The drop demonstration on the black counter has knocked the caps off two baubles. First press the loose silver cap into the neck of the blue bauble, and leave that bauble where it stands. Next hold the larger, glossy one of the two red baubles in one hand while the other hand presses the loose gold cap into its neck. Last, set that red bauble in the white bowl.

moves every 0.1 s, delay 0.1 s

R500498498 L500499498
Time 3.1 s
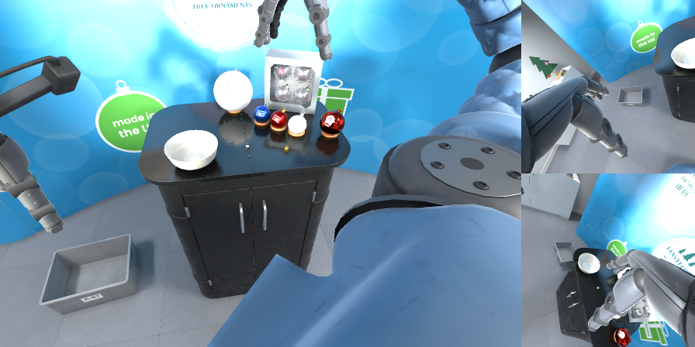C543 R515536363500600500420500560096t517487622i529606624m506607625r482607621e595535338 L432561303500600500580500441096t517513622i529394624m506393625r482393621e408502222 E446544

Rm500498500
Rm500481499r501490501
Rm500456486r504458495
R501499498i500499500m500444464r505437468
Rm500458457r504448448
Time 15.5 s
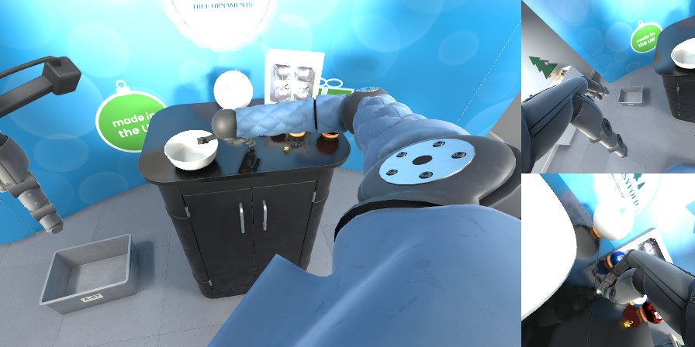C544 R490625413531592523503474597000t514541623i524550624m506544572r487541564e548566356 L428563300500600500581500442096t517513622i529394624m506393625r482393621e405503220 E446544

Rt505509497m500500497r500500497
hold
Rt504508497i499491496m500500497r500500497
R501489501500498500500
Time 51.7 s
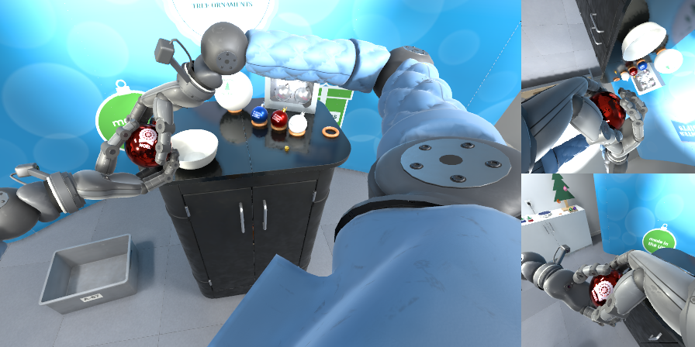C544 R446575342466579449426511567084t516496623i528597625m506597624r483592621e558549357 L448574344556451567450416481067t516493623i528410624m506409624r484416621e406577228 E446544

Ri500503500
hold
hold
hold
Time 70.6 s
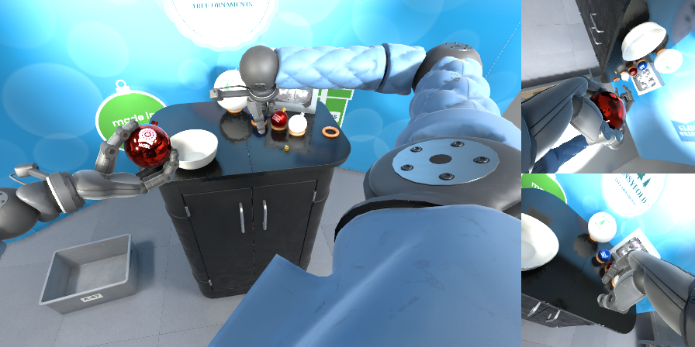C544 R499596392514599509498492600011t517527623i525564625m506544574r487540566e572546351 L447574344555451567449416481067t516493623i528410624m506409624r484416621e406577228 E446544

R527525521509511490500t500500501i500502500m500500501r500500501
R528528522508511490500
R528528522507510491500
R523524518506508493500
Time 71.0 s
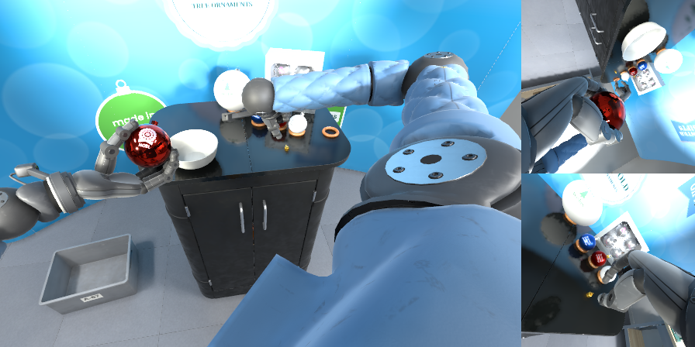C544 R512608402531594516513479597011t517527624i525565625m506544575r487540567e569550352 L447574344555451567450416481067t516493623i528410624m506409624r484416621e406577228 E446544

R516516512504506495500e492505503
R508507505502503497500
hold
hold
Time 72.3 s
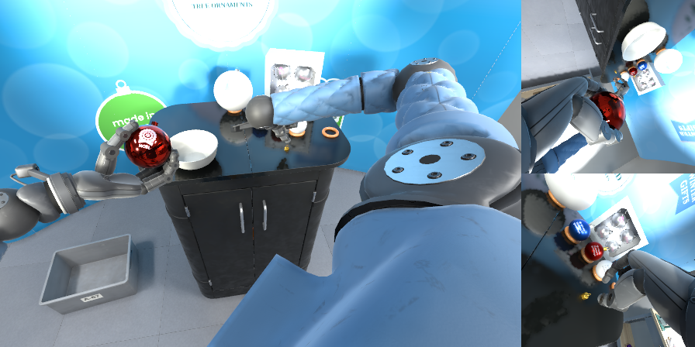C544 R518615408538591518519473594011t517527624i525565625m506544575r487540567e567553353 L447575344555451567449416481067t516493623i528410624m506409624r484416621e406577227 E446544

R500519500500508500500 Lt505461493i498526499m499515499
R501515499
R501509498
R500505497
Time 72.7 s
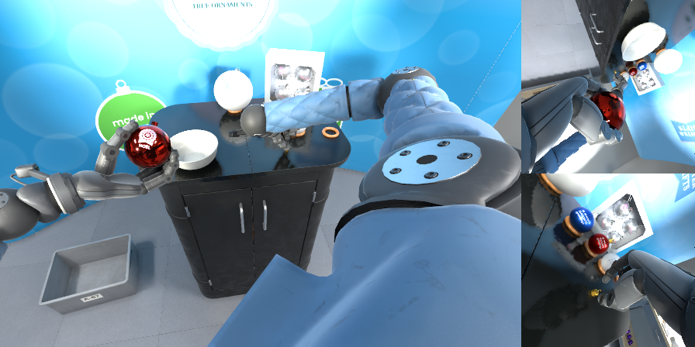C544 R518623408540591514529473592011t517527624i525565625m506544575r487540567e562557354 L447575344555451567449416481067t517493623i528409625m506409625r484416621e406577227 E446544

R500501498
hold
hold
hold
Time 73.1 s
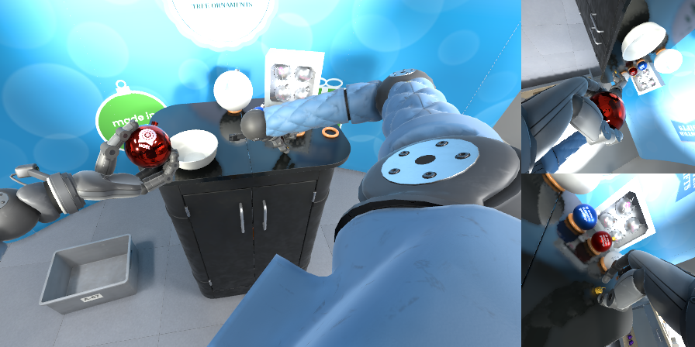C544 R518624408540591514529473592011t517527624i525565625m506544575r487540567e562558354 L447575344555451567450416481067t517493623i528409625m506409625r484416621e406577227 E446544

hold
R500498499t500505499i500498500
Rt500507499i500496500
hold
Rt500504500i500496500
Rt500503500i500496500
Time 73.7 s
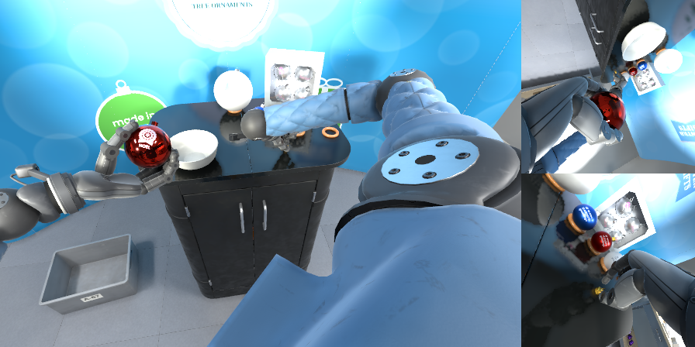C544 R518624408540591514529473592004t517532623i525562625m506544575r487540567e562558354 L447575344555451567449416481067t517493623i528409625m506409625r484416621e406577227 E446544

Rt500503500i500496500
Rt500503500i500496500
Rt500503500i500496500
Rt500503500i500496500
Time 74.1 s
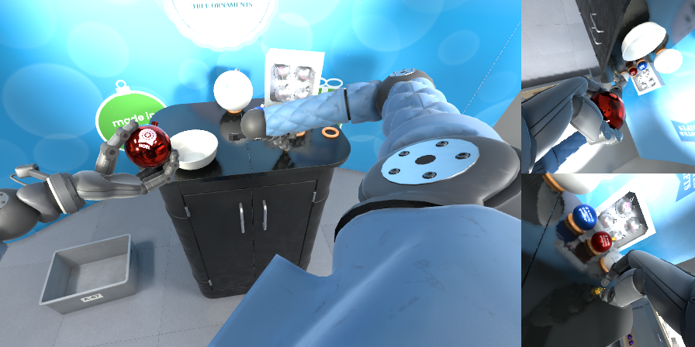C544 R518624408540591514529473592000t517536623i524558625m506544575r487540567e562558354 L447575344555451567449416481067t517493623i528409625m506409625r484416621e406577227 E446544

Rt500504500i500495500
Rt500504500i500495500
Rt500504500
Rt500502499i500497498 Li498526498m499514498
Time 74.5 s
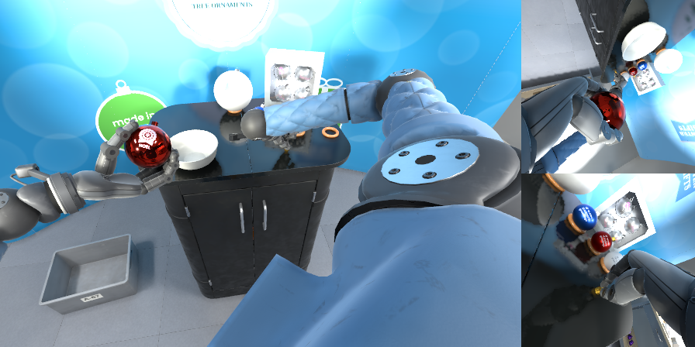C544 R518624408540591514529473592000t517539624i524553625m506544575r487540567e562558354 L447575344555451567449416481067t517493623i528409625m506409625r484416621e406577227 E446544

Rt501505498i500493497m500500498r500500498
Rt501509496i499490495m500500497r500500497
hold
Rt502509497m500500497r500500497
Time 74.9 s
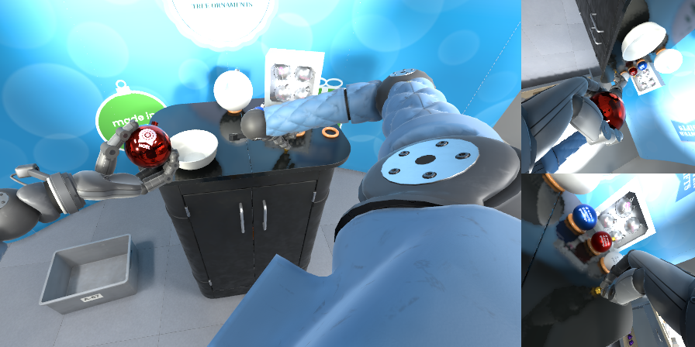C544 R518624408540591514529473592000t516540623i524551624m506544573r487540565e562558354 L447575344555451567449416481067t517493623i528410624m506409624r484416621e406577227 E446544

Rm500500497r500500497
Rt504508498i499493498m500500497
Rm500500497r500500497
hold
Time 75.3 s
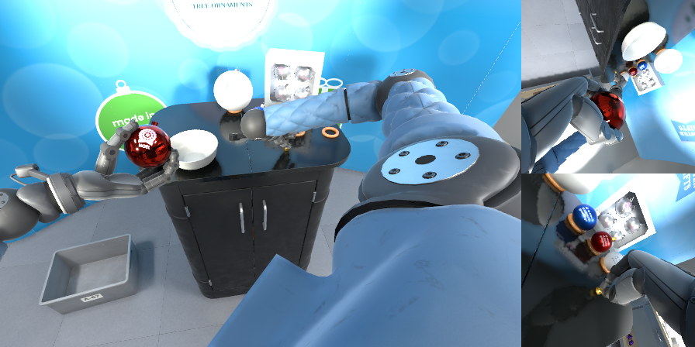C544 R518624408540591514529473592000t515542622i524550624m506544570r487540562e562558354 L447575344555451567449416481067t517493623i528410624m506409624r484416621e406577227 E446544

R501496499t504508497i499492496m500500497r500500497
R500487498
R499475497500498500500t505508497m500500497r500501498
R499464496500497499500
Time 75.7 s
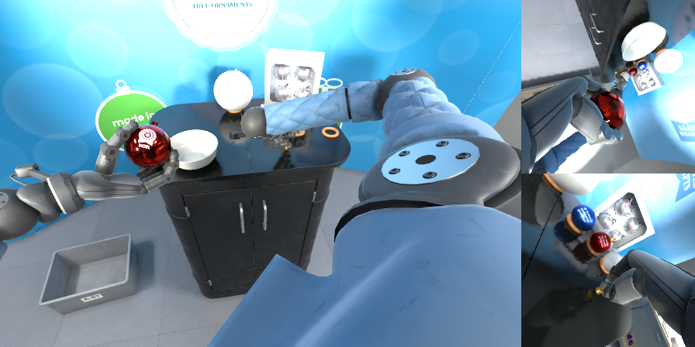C544 R518622408540591514529473592000t515542623i524550624m506544566r487540558e562557354 L447575344555451567449416481067t517493623i528410624m506409624r484416621e406577227 E446544

R497457495500496499500 L500498498501500500500
R490456491499495499500m500501499r500501499 L497497497503499500500
R483457487499494498500 L494496495505497500500
R474462481499493498500 L491495494507496499500
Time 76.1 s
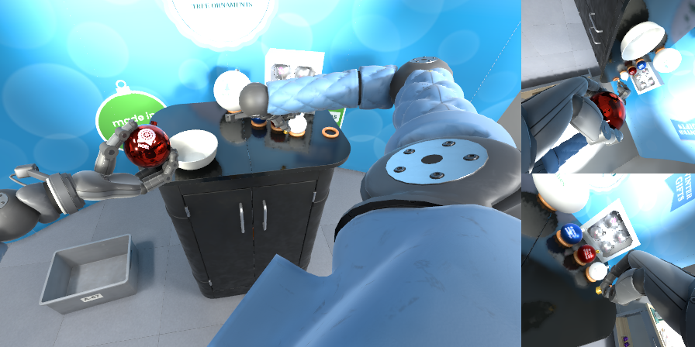C544 R516605406540590516522473594000t515542622i524550624m506544564r487541557e566552354 L447574343555450567450416479067t517493623i528410624m506409624r484416621e406578227 E446544

R468468478498492498500 L489494494509496499500
R472475481499493498500 L491494495508496500500
R478482485499495499500e483497506 L493495496506497500500
R482485486499496499500e484490506 L495496496505498499500
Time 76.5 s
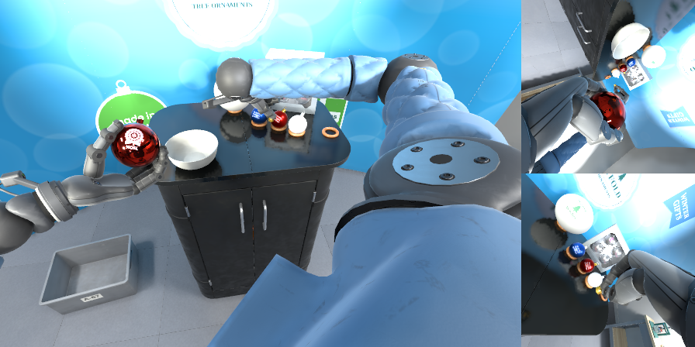C544 R504591398540589519511475596000t515542622i524550624m506545564r487542557e560552356 L442572342551442564451420466067t517493623i528410624m506409624r484416621e406583224 E446544

R482485486499496499500e484484506 L495496496505498499500e502504497
R479484485499495499500e483477506 L494496495505497500500
R478481485499495499500e481475505 L494495495506497500500
R478480484499495499500e480476503 L493496495506497499500e504504500
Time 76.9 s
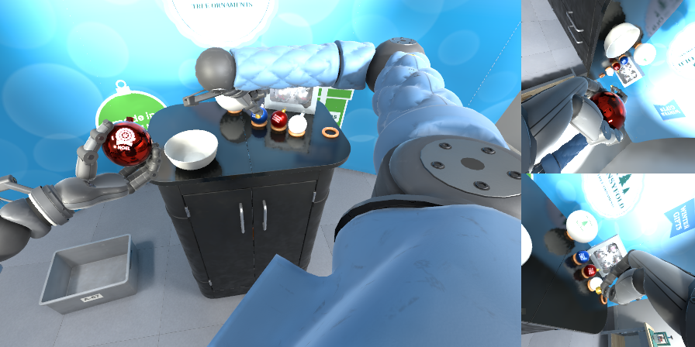C544 R495585393541589520504476597000t515542622i524550624m506545564r487542557e553545358 L440571340548437561452423458067t517493623i528410624m506409624r484416621e406585222 E446544

R474478482499494499500e476472503 L492494495507497499500e507509498
R468474478499493499500e470469501 L490495494508496499500
R463470475499492499500t506508498r500501500e467469499 L489493494510495499500
R462469474499491498500e464470496 L489492494510495500500
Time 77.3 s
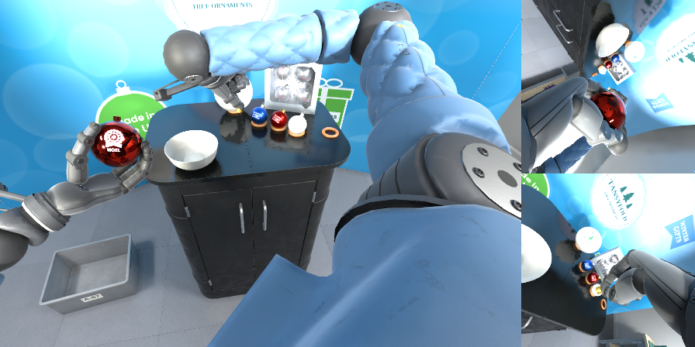C544 R483576385540589523494478597000t515542622i524550624m506545564r487542557e543533359 L436569339544430556453428448067t517493623i528410624m506409624r484416621e409590220 E446544

R462470474498491498500e465469493 L489493494510495499500
R463471474498491499500e466464488 L489493494510495499500
R463470474498491499500e467460483 L491494495508496499500
R463470474498491498500e468459478 L493495495506497499500
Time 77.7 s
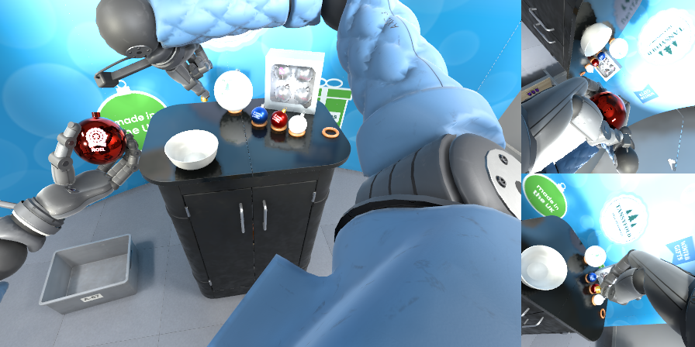C544 R466563374539588526480480596000t517541623i524551624m506545564r486543557e528518356 L430566337540422548457438434067t517493623i528410624m506409624r484416621e414595219 E446544

R463470474499492498500e468465477 L495496496504498500500
R463470474499492499500e469474478 L498497498502499500500
R463470475498491499500e471476476
R463470475498491498500e471481476
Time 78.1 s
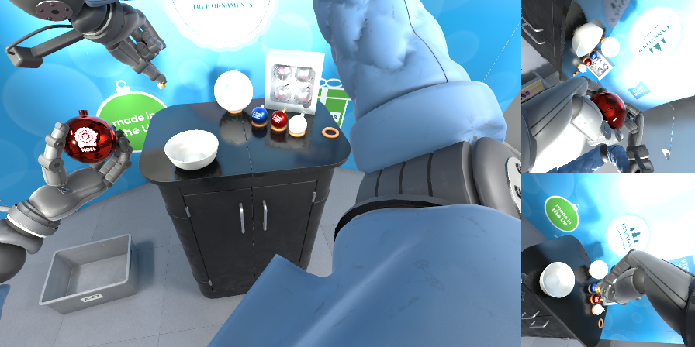C543 R454549366539588529468483593000t517541623i524551624m506545564r486543557e519501348 L432563338538419544459443429067t517493623i528410624m506409624r484416621e419595222 E446544

R463471474499491499500e471486477
R463475472499491499500
R470486472499492499500
R479502472499494499500
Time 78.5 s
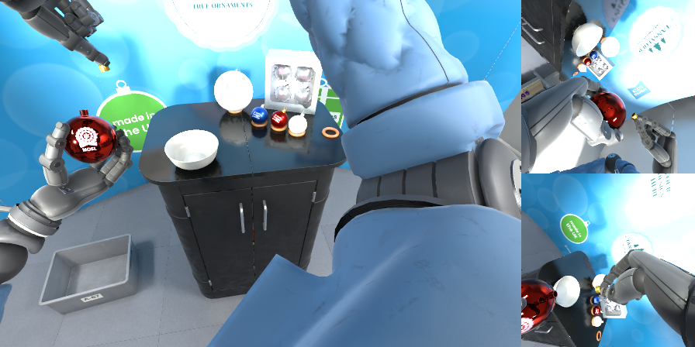C543 R437537355537587532455486588000t518541623i524551624m506545564r486543557e507493337 L433563338538419544458443429067t517493623i528410624m506409624r484416621e419595222 E446544

R487512476500496499500 L501499498
R493516480500497500500
R497515483t503510496i500492497
R498512487500499500500
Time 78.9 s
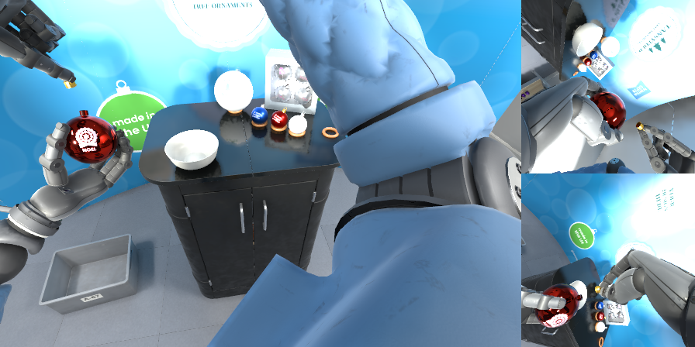C543 R430541345536587534449488585000t518541623i524551624m506545564r486543557e500495334 L433563338538419544458443429067t517493623i528410624m506409624r484416621e419595222 E446544

R499507492
Re498499498
hold
hold
